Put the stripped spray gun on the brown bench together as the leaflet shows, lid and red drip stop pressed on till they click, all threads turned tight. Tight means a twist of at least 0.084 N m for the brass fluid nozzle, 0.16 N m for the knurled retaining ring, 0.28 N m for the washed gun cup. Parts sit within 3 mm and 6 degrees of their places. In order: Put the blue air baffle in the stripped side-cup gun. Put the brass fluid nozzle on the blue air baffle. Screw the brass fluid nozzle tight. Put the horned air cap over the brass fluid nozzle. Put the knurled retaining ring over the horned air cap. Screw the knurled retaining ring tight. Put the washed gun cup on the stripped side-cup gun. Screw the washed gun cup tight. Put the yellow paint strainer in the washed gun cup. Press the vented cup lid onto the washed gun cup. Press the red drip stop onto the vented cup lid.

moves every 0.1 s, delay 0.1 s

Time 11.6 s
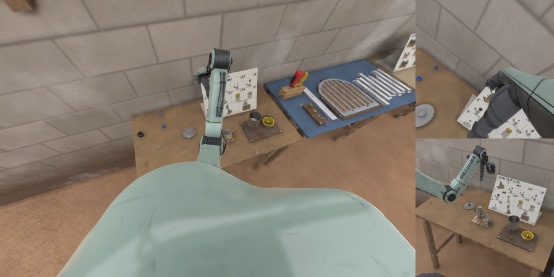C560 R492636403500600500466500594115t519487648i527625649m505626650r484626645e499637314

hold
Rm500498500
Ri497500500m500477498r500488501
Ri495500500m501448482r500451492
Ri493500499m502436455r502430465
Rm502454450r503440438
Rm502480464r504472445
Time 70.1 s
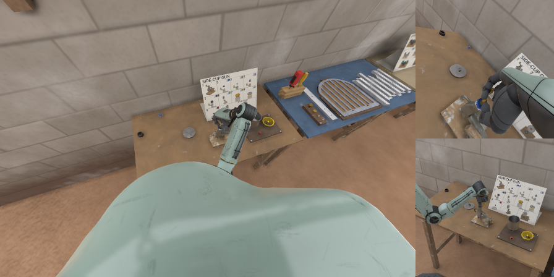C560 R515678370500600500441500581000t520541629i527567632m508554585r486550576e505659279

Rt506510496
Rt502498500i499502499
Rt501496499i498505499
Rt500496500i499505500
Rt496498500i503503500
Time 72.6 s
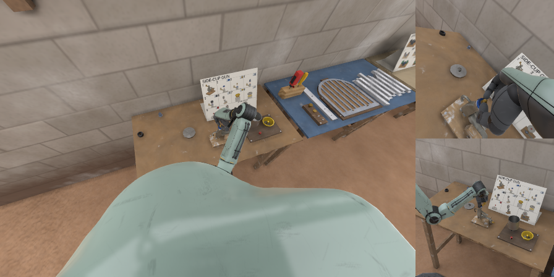C560 R515678370500600500441500581006t523538629i524571631m508554585r486550576e505659278

Rt489502500i510497500
Rt489504500i509495500
Rt494505499i504494499
Rt501508499i498492498
Rt507511497i495490496
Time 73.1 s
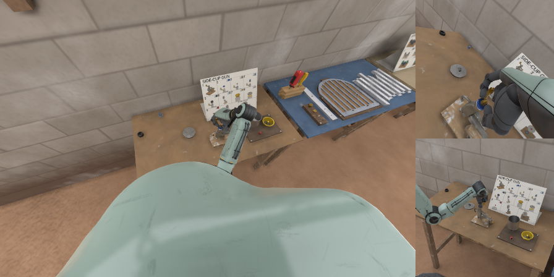C560 R515678370500600500441500581000t511541628i535567631m508554585r486550576e505659278

Rt508511497i494490496
Rt508507498i495493496
Rt509507497
Rt509507496i496493495
Rt509508495
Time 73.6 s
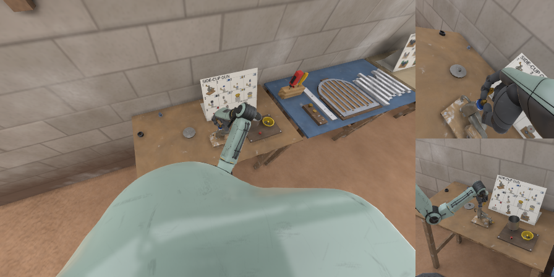C560 R515678370500600500441500581000t515543630i531565632m508554585r486550576e505659279

Rt509508495i497492494
Ri497492494
Rt507509495
Rt506510496
Rt506510495i500491495
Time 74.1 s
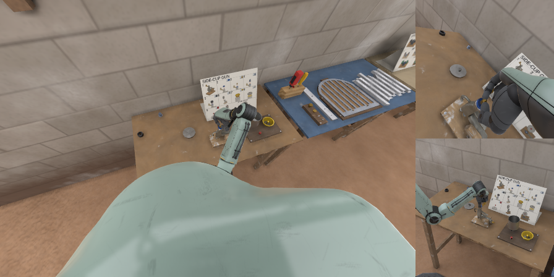C560 R515678370500600500441500581000t521541629i526567631m508554585r486550576e505659278

Rt502497500i499503500
Rt502496500i499506500
Rt499496500i500505500
Rt495498500i505502500
Rt490500500i509498500
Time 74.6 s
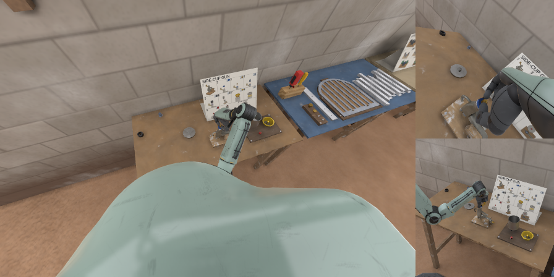C560 R515678370500600500441500581007t523537628i524572631m508554585r486550576e505659278

Rt488503500i510496500
Rt492505500i506495499
R500500500t499507499i501493498
Rt506510498i496491497
Rt508511497i494489496
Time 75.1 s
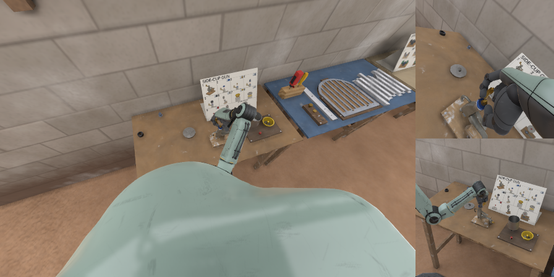C560 R515678370500600500441500581000t512543628i535565630m508554585r486550576e505659278

Rt508507498i495493497
hold
Rt509507496i495493495
Ri496493495
Rt509508495i496493494
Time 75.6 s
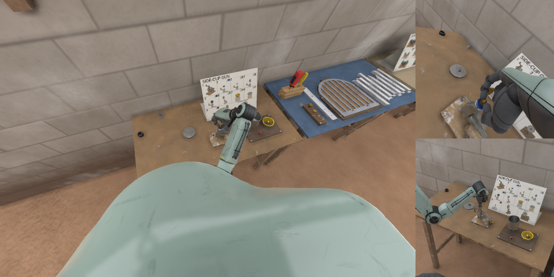C560 R515678370500600500441500581000t516542629i531565631m508554585r486550576e505659278

Rt508509495i496493495
Rt508509495i496492495
hold
Rt506510495
Rt502498500i500502500
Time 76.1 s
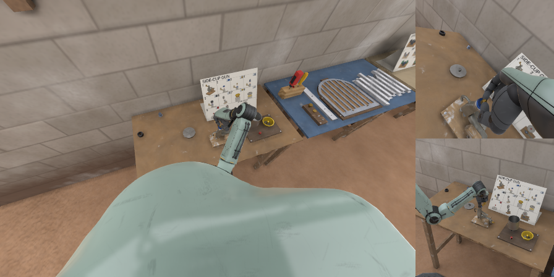C560 R515678370500600500441500581001t522541629i524567631m508554585r486550576e505659278

Rt502497500i500505500
Rt501496500i500506500
Rt497498500i502504500
Rt492500500i507500500
Rt488502500i510496500
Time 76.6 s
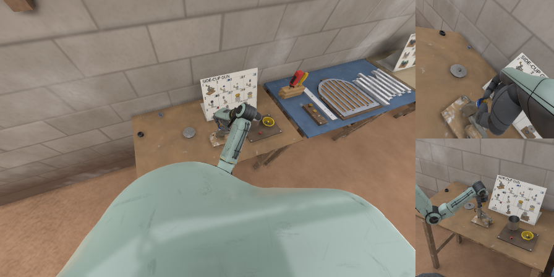C560 R515678370500600500441500581007t522537629i526573631m508554585r486550576e505659278

Rt490504500i509495500
Rt495506500i503494499
Rt503509498i497492497
Rt508511497i494489495
Rt509508498i495491496
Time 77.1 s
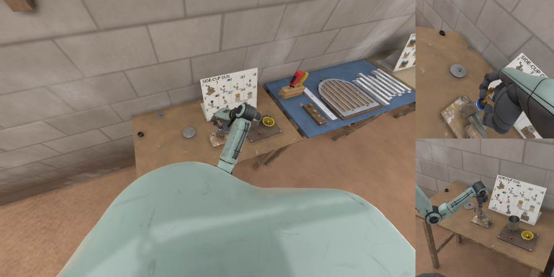C560 R515678370500600500441500581000t512544628i533564630m508554585r486550576e505659278

hold
Ri495493496
Rt509507496
Rt509507495i494493494
Rt509508495
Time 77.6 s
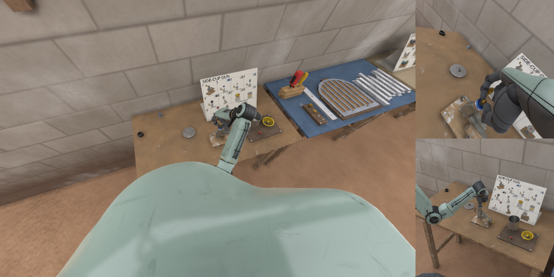C560 R516678370500600500441500581000t515543630i532565631m508554585r486550576e505659279

Rt509509495i496492495
Ri499492495
Rt507510495
Rt503499500i499501500
Rt502497500i498504500
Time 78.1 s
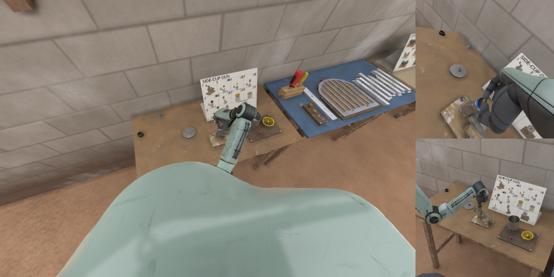C560 R516678370500600500441500581000t522541629i526567631m508554585r486550576e505659278

Rt501496500i498506500
Rt499497499i501504499
Rt494499500i506501500
Rt489501500i509497500
Rt488504500i510495500
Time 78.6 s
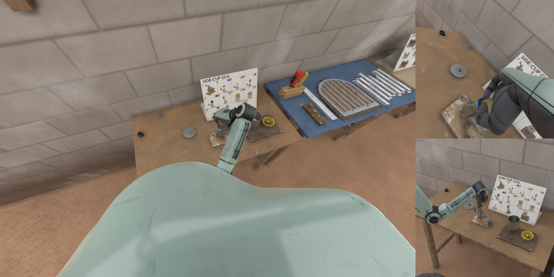C560 R515678370500600500441500581007t520537628i528572631m508554585r486550576e505659278

Rt493505500i505495500
Rt501507499i500493498
Rt507510498i495490496
Rt508511497i494489495
Rt508507498i495493497
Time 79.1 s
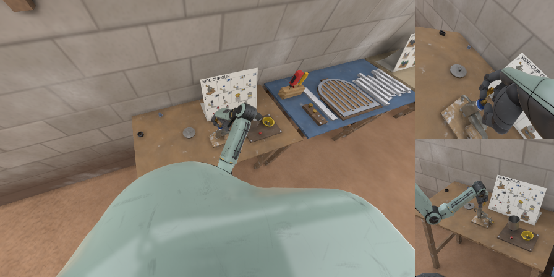C560 R515678370500600500441500581000t513544628i534564630m508554585r486550576e505659278

Rt508507497i495493496
Rt509507496i495493495
Ri495493494
Rt508508495
Rt508509495
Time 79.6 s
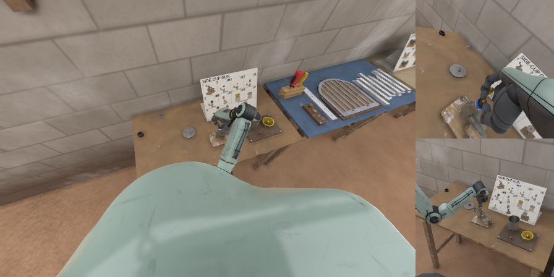C560 R515678370500600500441500581000t517542629i530566631m508554585r486550576e505659278

Rt508509495i498492495
hold
Rt506510495i499491495
Rt502497500i498502500
Rt502496500i498505500
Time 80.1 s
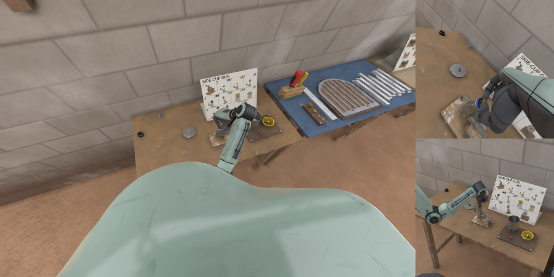C560 R516678370500600500441500581000t522541629i526567631m508554585r486550576e505659278

Rt500496500i499506500
Rt496498500i503503500
Rt491500500i508499500
Rt488503500i510496500
Rt490504500i507495499
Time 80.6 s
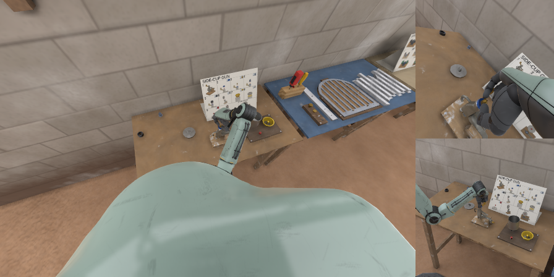C560 R515678370500600500441500581006t517538629i530571631m508554585r486550576e505659278

R500500500t497506500i502494499
Rt504509498i496491497
Rt508511497i494489496
Rt509507498
Ri496493496
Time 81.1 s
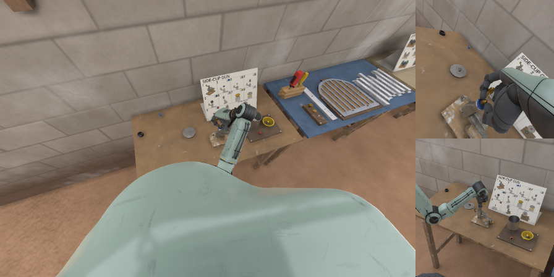C560 R515678370500600500441500581000t512544629i533564631m508554585r486550576e505659278

Ri495493495
Rt508508496
Rt508508495
Rt508508494i496492494
Rt508509494
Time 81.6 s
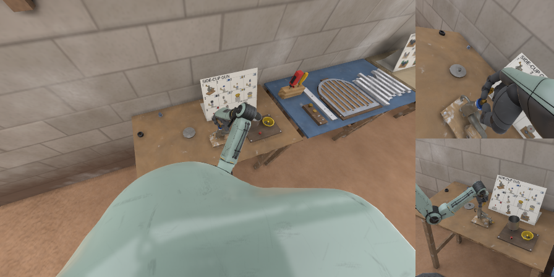C560 R516678370500600500441500581000t517542629i530566632m508554585r486550576e505659278

Rt508510495
Ri499492495
Rt502499500i498501499
Rt502497500i499504500
Rt501496500i499506500
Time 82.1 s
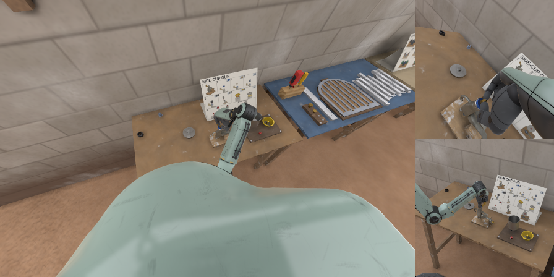C560 R516678370500600500441500581002t523540628i524568631m508554585r486550576e505659278

Rt498497500i502504500
Rt493499500i507501500
Rt489502500i510497500
Rt489504500i509495500
Rt494505500i504494499
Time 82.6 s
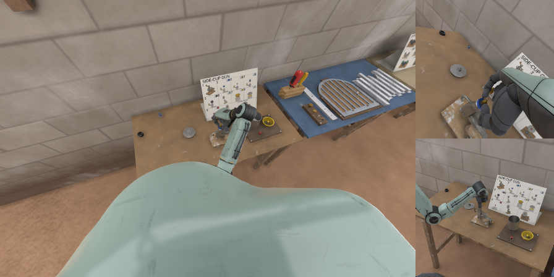C560 R515678370500600500441500581005t515538628i533571631m508554585r486550576e505659278

Rt501508499i498492498
Rt507511498i494490496
Rt508511497i494490496
Rt509507498i496493497
Ri496492496
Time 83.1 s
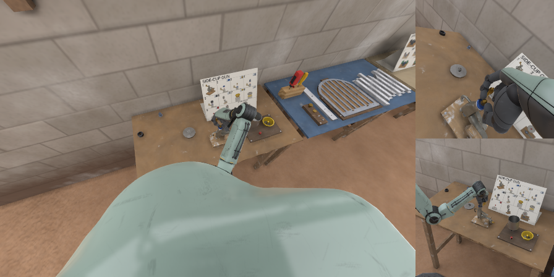C560 R515678370500600500441500581000t513544629i532565631m508554585r486550576e505659278

Rt509507496i496493495
Rt509507495i496492494
Ri496492494
Rt508509494
Rt507509495i497492495
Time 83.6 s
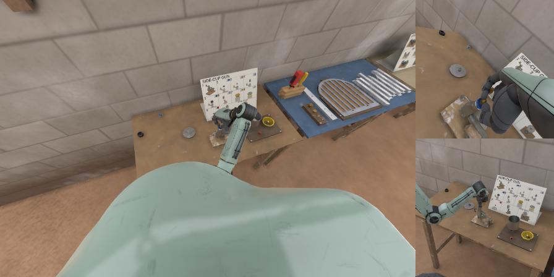C560 R516678370500600500441500581000t519541629i528566632m508554585r486550576e505659278

Rt507510496
Rt506510496
Rt502497500i499503499
Rt502496499i499506499
Rt500496500i500506500
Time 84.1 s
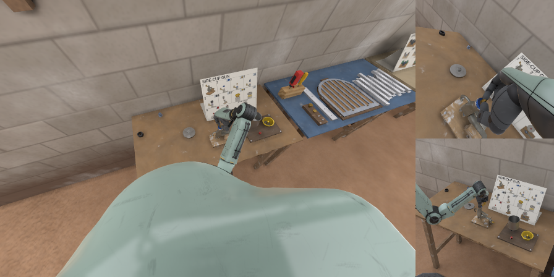C560 R516678370500600500441500581002t523540628i525568631m508554585r486550576e505659278

Rt495498500i504503500
R500500500t490500500i509498500
Rt488503500i511495500
Rt492505500i507495500
Rt499507500i501493499
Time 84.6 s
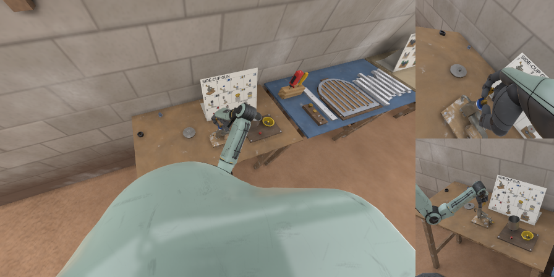C560 R515678370500600500441500581004t512539628i535569631m508554585r486550576e505659278

Rt505510498i495491497
Rt508511497i493489495
Rt508507498
Rt508507497i495493496
Rt509507496
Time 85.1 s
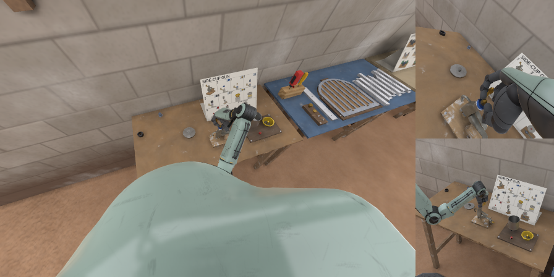C560 R515678370500600500441500581000t514544629i533564631m508554585r486550576e505659278

hold
Rt508508495i497492495
Rt508509495i497492495
Rt508509495i497492495
hold
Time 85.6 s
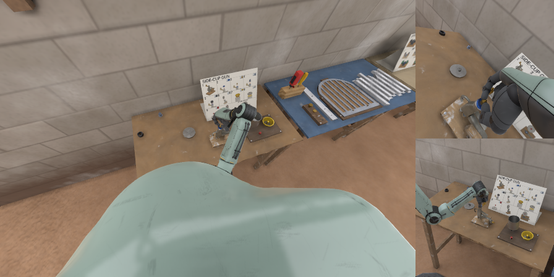C560 R515678370500600500441500581000t521541629i527567632m508554585r486550576e505659278

Rt506510495
Rt502498500i498502499
Rt502496499i498505499
Rt501496500i499506500
Rt497498500i502504500
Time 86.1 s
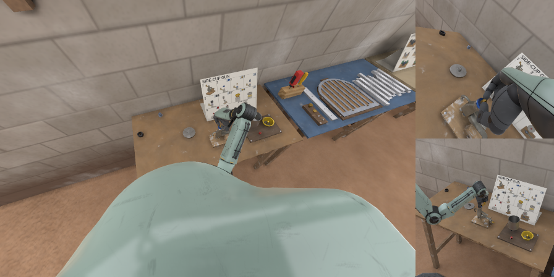C560 R515678370500600500441500581005t523538628i524570631m508554585r486550576e505659278

Rt491500500i507500500
Rt488502500i510496500
Rt490504500i509495500
R500500500t496506500i503494499
Rt503509499i497492498
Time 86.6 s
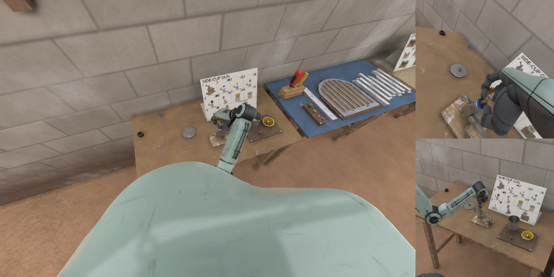C560 R515678370500600500441500581002t511540628i535568631m508554585r486550576e505659278

Rt508511498i494489496
Rt509507498
hold
Rt508507496i495493495
Rt508507496
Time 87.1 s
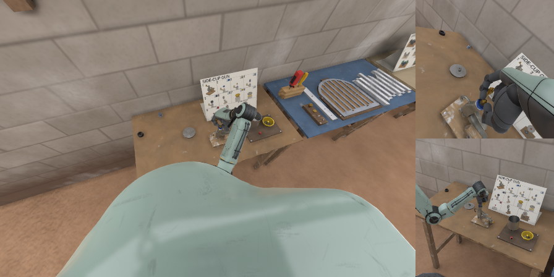C560 R515678370500600500441500581000t514543629i533564631m508554585r486550576e505659278

Rt509508495i495493494
Rt509508495i496492494
Rt509509495i496492495
hold
Rt506510495
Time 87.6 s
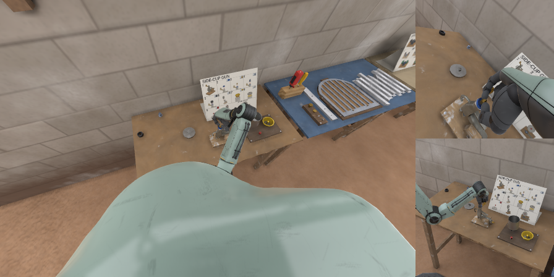C560 R515678370500600500441500581000t521541629i527567632m508554585r486550576e505659278

Rt502499500i498501499
Rt502497500i499504499
Rt501496500i498506500
Rt499497500i501504500
Rt494499500i505501500
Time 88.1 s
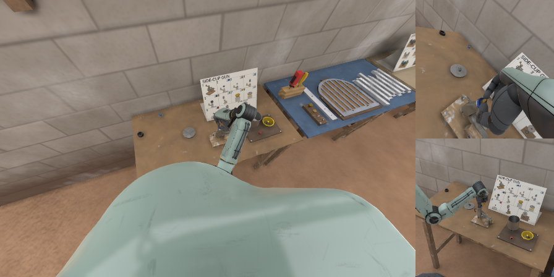C560 R515678370500600500441500581006t523538629i524572631m508554585r486550576e505659278

Rt490501500i510497500
Rt488504500i510495500
Rt493505500i506495500
Rt500507499i499493498
Rt506510497i494490496
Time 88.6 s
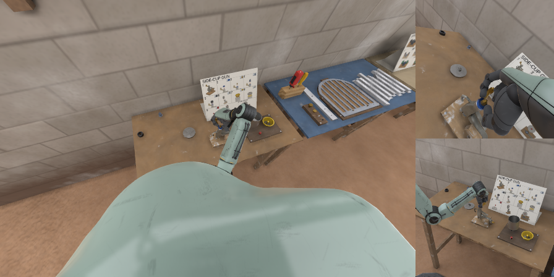C560 R515678370500600500441500581000t511541629i536567631m508554585r486550576e505659278

Rt508511497i493489495
Rt508507498i495492496
Rt508507497i496492496
Rt509507496i497492495
Ri497492494
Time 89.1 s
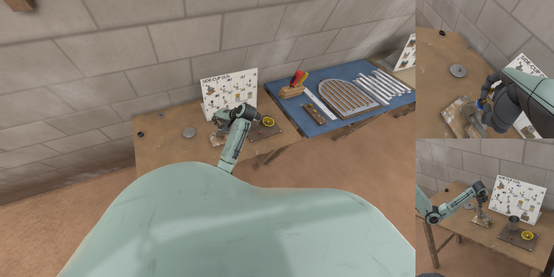C560 R515678370500600500441500581000t515543630i531565632m508554585r486550576e505659278

Rt508508495i496492494
Rt508509495
Rt508509495i497492495
hold
hold
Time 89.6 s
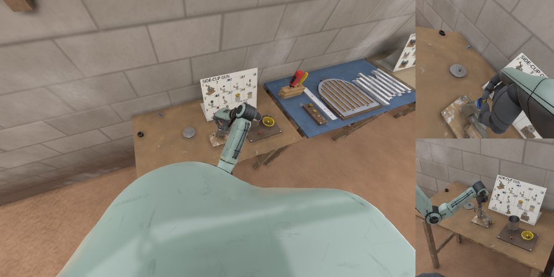C560 R516678370500600500441500581000t522541629i526567632m508554585r486550576e505659278

Rt501498500i499502500
Rt501496500i499505500
Ri499506500
Rt496498500i503503500
Rt491500500i508499500
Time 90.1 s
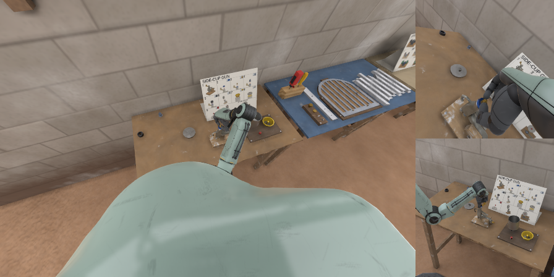C560 R515678370500600500441500581006t523537629i524572631m508554585r486550576e505659278

Rt488503500i511496500
Rt491504500i508495499
Rt497506499i502494498
Rt504509498i496491497
Rt508511497i494489496
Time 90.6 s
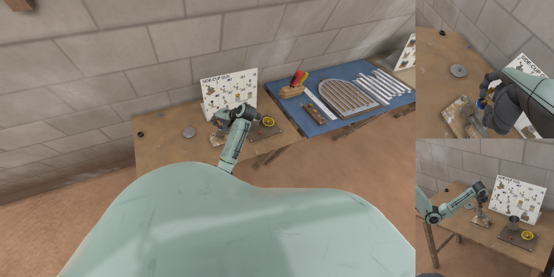C560 R515678370500600500441500581000t511542628i535566630m508554585r486550576e505659278

Rt509507498i495492497
hold
Ri495493495
Rt508507496
Rt508508495i495493494
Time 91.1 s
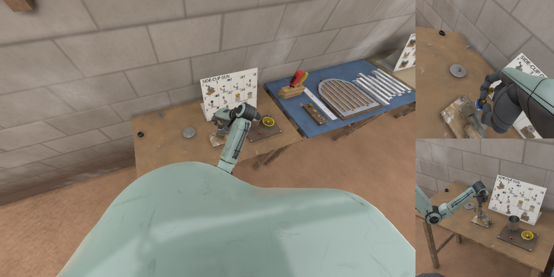C560 R515678370500600500441500581000t515543630i532565631m508554585r486550576e505659278

Rt509508495
Rt509509495i496492495
Ri498492495
Rt506510495
Rt502499500i499501500
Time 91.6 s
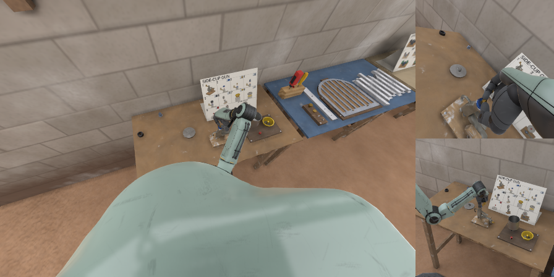C560 R515678370500600500441500581000t521541629i525567631m508554585r486550576e505659278

Rt502497500i499504500
Rt502496500i499506500
Rt499497500i502504500
Rt493499500i506501500
Rt489502500i510497499
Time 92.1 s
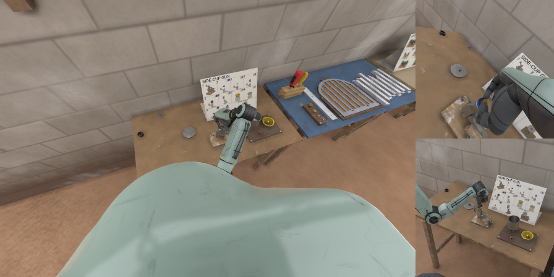C560 R515678370500600500441500581007t522537628i525573631m508554585r486550576e505659278

R500500500t489504500i510495499
Rt494505500i505494499
Rt501508499i498492498
Rt507510497i494490496
Rt508510497i494490496
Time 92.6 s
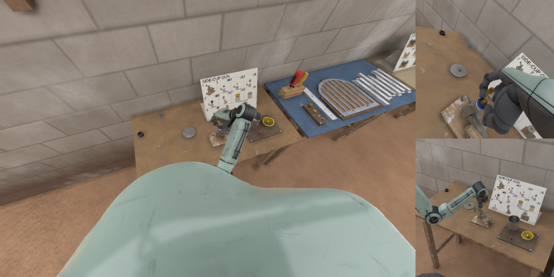C560 R515678370500600500441500581000t512544628i534564630m508554585r486550576e505659278

Rt508507498i495493497
Rt509506497i495493496
Rt510507496
Rt511507496
Rt511508495i497492495
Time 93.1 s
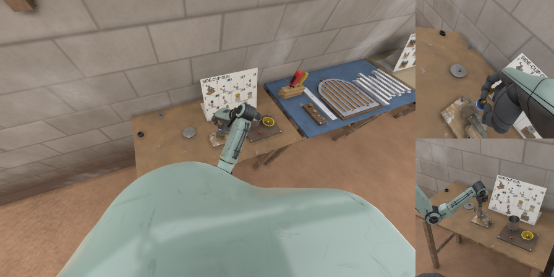C560 R515678370500600500441500581000t513543629i531565631m508554585r486550576e505659278

Rt511508495i496492495
Rt511509495
Rt511509495i498492495
hold
Rt506505497i500496497
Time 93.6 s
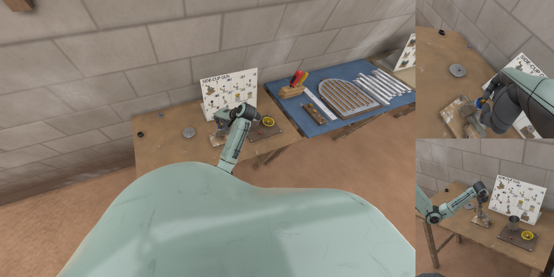C561 R516678370500600500441500581000t518542629i525566631m508554585r486550576e505658278

Rt505499499i499502499
Rt505495500i499507500
hold
Ri500504500
Rt500499500i501501500
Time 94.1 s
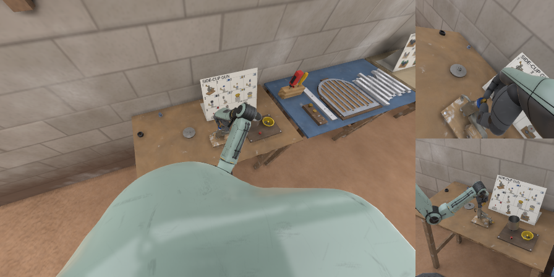C560 R515678370500600500441500581007t523537629i524572631m508554585r486550576e505659278

Rt499500500
Rt500501500i499500500
Ri499502500m500499503r500499501
Rt499500500m500499505r500498503
Rt499500500i500502500
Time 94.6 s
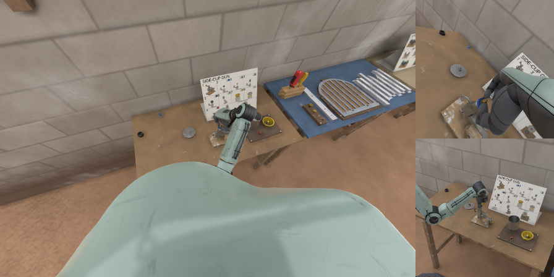C560 R515678370500600500441500581007t523537629i524574631m508553587r487549577e505659278

Rt499504500i500495500
Rt500505500r500500501
Rt500500499
Rt500499500i501495500
Rt500502499i500497499
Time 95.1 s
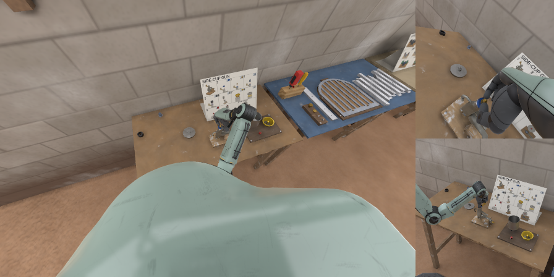C560 R515678370500600500441500581004t522538629i524570631m508553590r487548580e505659278

Rt501509496i502492495m500500497r500501497
Rt502516493i503488492m500499496r500500496
Rt502517492i503487492
R500500500500504500500t502517492i502485492m500500496r500500497
R499500499500511500500m500500496r500500497
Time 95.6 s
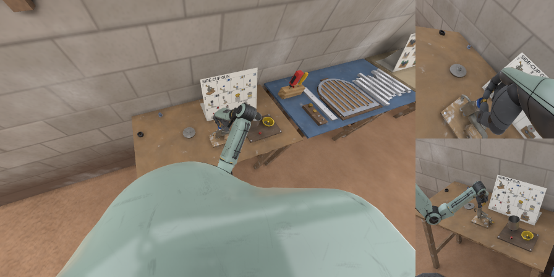C560 R516678370500600500442500581001t523540628i527568630m508552586r487548576e505659278

R498500499500516500500i500485491m500500496r500500497
R498500498500518500500m500500496r500501497
R499500499500518500500m500500496r500501497
R499500500500518500500
R499500499500518500500t505516492m500500497r500501497
